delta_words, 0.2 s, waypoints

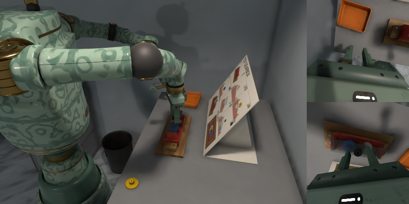R 59 528 761, -1 100 0, -17 0 98, 45. L 33 492 1020, 33 94 4, -29 14 -95, 28. Base. Camera 623, -3 51 86, 100 6 0

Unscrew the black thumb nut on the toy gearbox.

R up 1 cw 5 close 40 L down 1 B500500500
